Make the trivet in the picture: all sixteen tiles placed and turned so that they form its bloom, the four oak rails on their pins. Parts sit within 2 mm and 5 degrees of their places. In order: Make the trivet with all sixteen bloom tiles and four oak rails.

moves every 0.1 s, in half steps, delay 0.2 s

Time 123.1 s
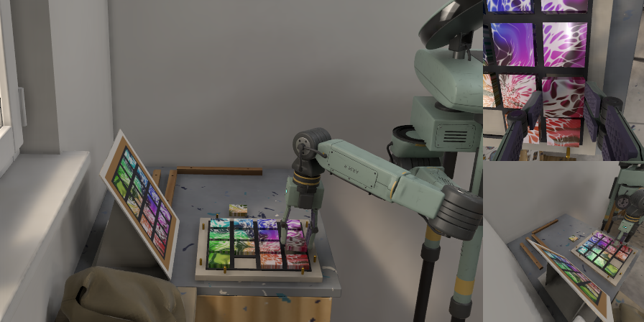C522 R541698621491600500600509503049e618651567

R500506500
hold
hold
hold
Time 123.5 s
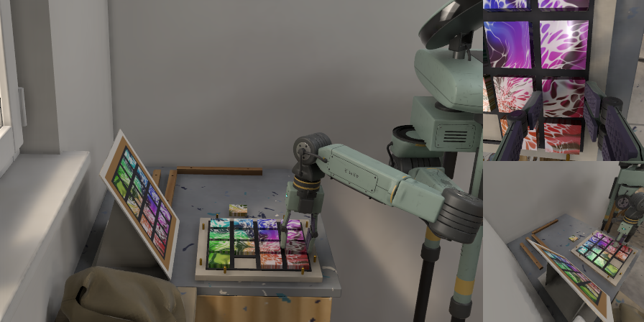C522 R541700621491600500600509503049e618652567

R500500500500500500510
R500500500500500500509
hold
hold
R500496500
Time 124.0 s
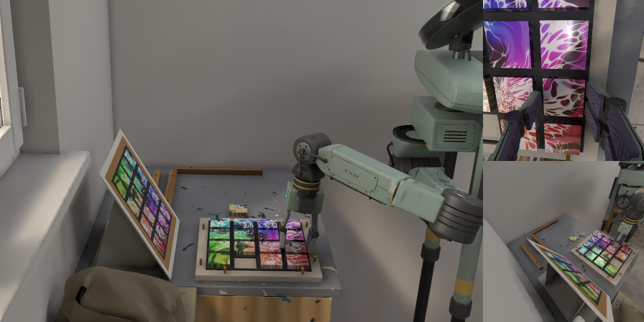C522 R541700621491600500600509503058e618652567

R500488500
R498480503
R493476510
R482480529498502499500
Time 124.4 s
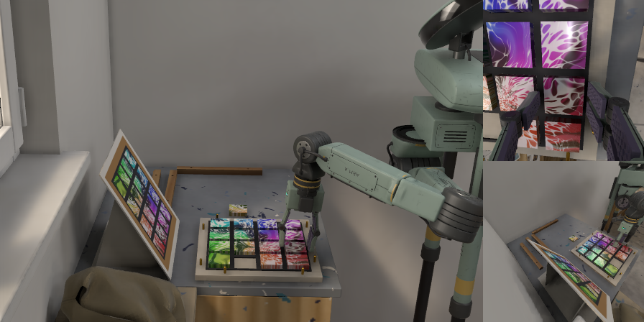C522 R541698621490600500599510503058e618651567

R467488555500502497500
R451498581501502496500
R440500600501500496500
R435500609501500496500
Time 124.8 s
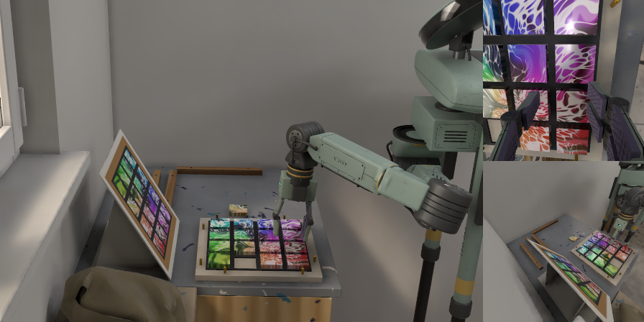C522 R535695632492600500600508502058e603646569

R432500616501500496500
R433502612501502496500
R431502615
R433506612501500498500
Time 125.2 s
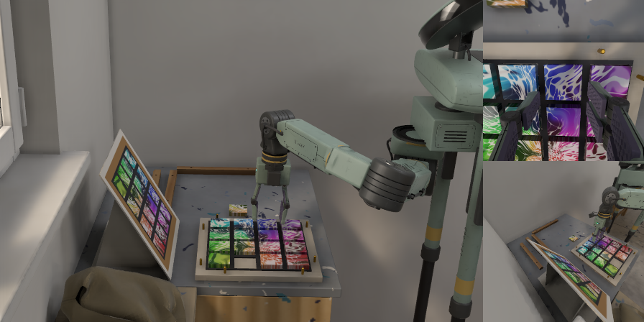C522 R521695655497600500600503502058e575639581

R435512609501500496500
R444520593
R456524570501502498500
R474522543
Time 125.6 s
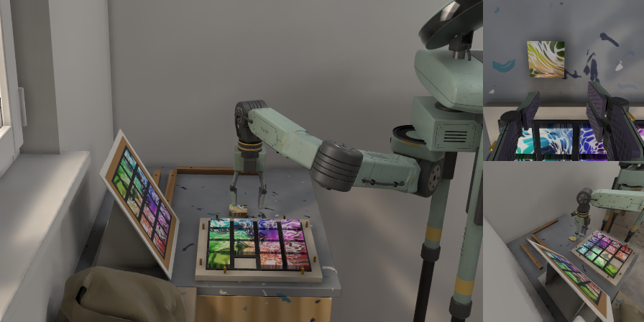C522 R509697677500600499600500501058e553638598

R487514518
R496508505
hold
hold
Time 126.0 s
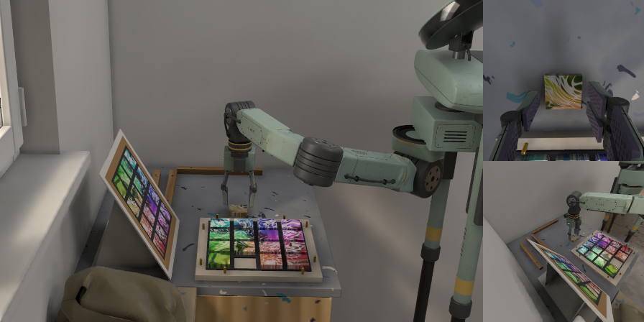C522 R505701682500600500600500501058e548640603

hold
R500508500
R500518500
R500520500500498500500
R500516500
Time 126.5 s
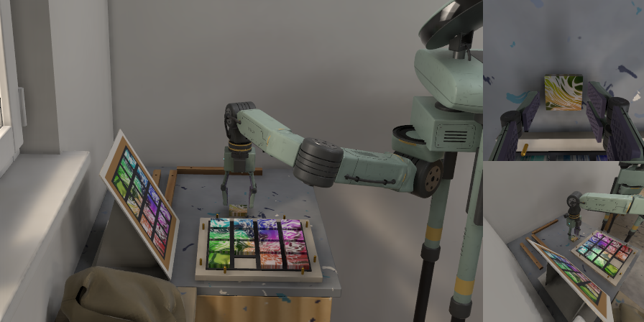C522 R505702682500600500600500501058e548641603

R500510500
R500506500500500500460
R500502500500500500460
R500500500500500500460
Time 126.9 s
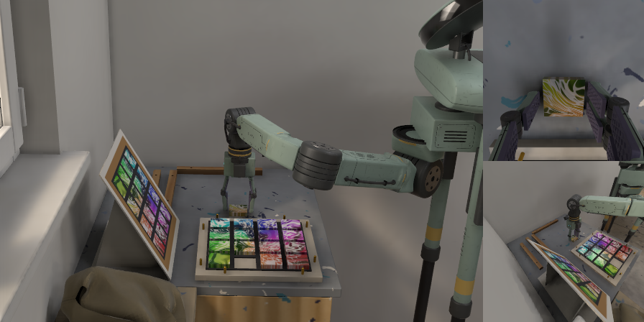C522 R505705682500600500600500502058e548642603

R500500500500500500460
R500500500500500500490
R500500500500500500490
R500496500500500500490
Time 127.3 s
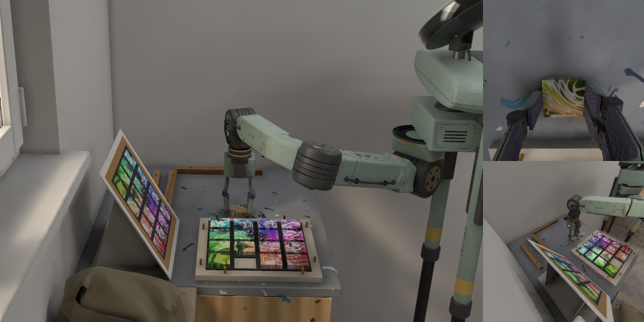C522 R505705682500600500600500502049e548642603

R500486497
R501472496500498500500
R502456484500490500500
R502446467500480500500
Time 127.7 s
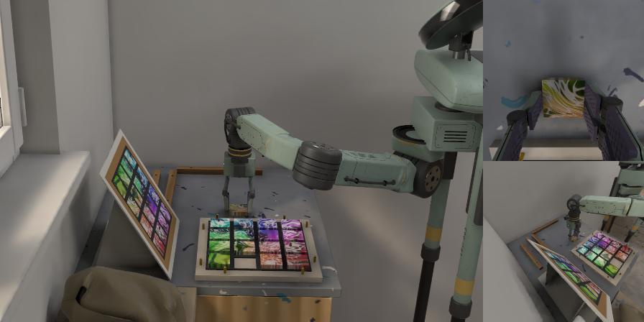C522 R505703682500600500600500502049e549640603

R504454436500464497500
R506470410501450496500
R507486389501436496500
R508496380502430497500
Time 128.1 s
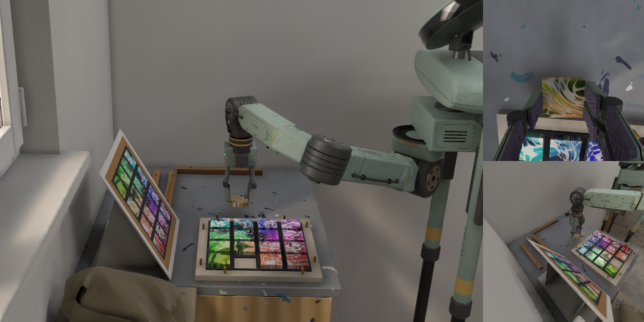C522 R506694673501600500598499520049e557636596

R509500375502426497500
R509500375501428496500
R509500373501426496500
R509500375502428497500
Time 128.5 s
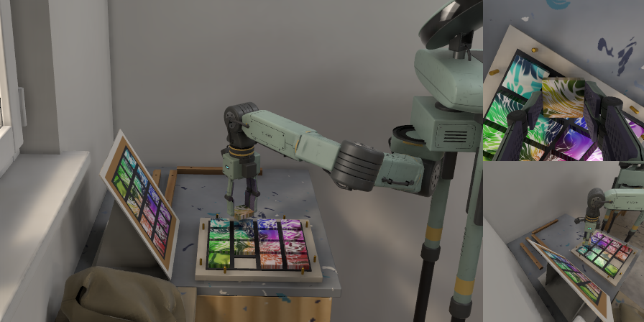C522 R507693648502600503576496565049e574634583

R509500375504426498500
R508500380503430500500e565526466
R507502391501436498500e552534469
R506504408501446498500
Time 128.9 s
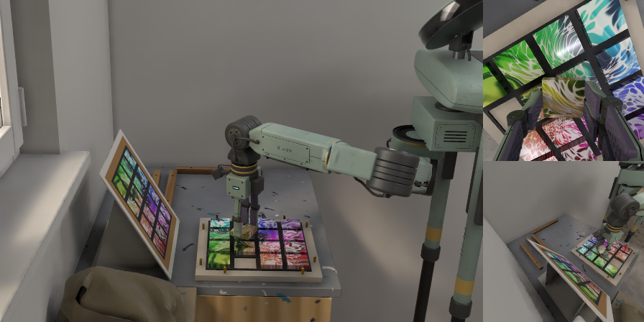C522 R509693623502600507533493594049e590635575

R503506438500464500500
R502508464500478500500
R502508484
hold
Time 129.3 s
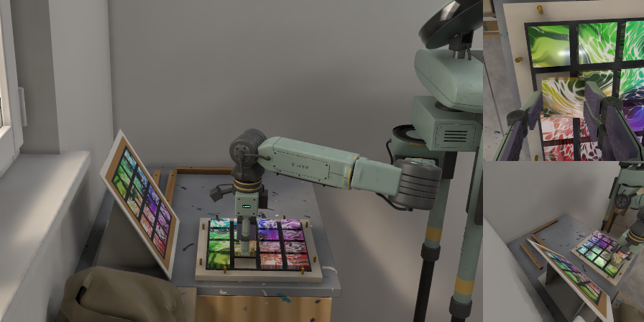C522 R510694606500600508500492600049e596639572

R500502500
hold
hold
hold
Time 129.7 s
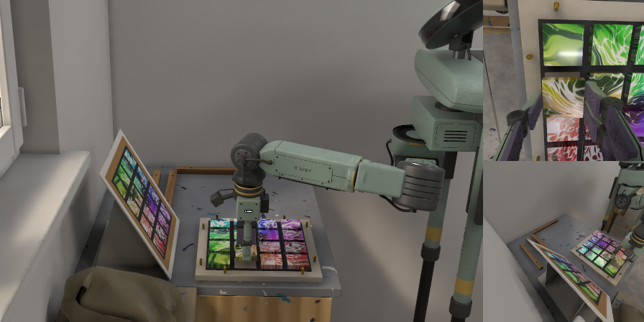C522 R510695604500600508497492600049e597639572

R500508500
R498518499
R497524500502500501500
R499522502
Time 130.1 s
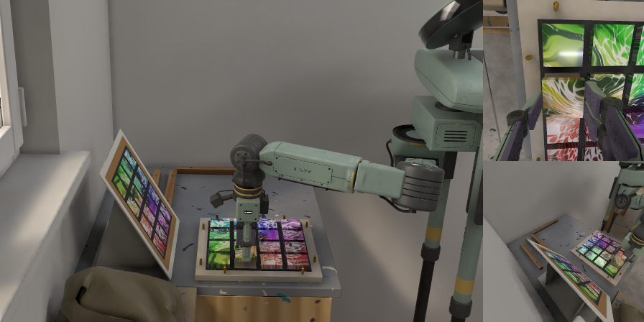C522 R510696604500600508497492600049e596640572

R500514500
R501508498
R500502500
hold
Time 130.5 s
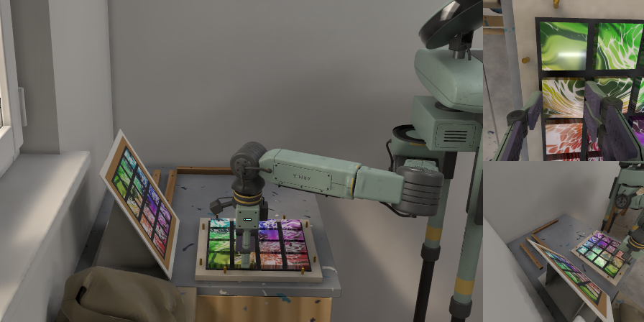C522 R510700604499600509497491600049e597641571

hold
hold
R500500500500500500510
R500500500500500500509
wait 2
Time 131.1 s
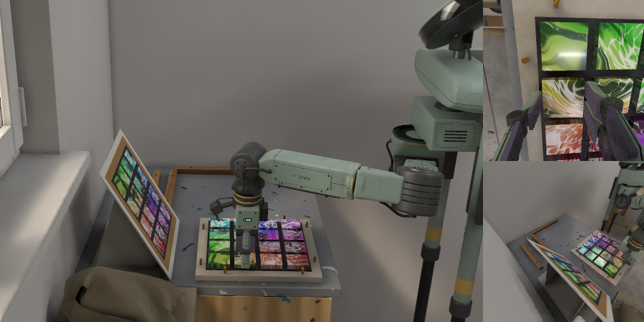C522 R510700604499600509497491600055e596641571

hold
R500490500
R500482503
R499474509
R497476518
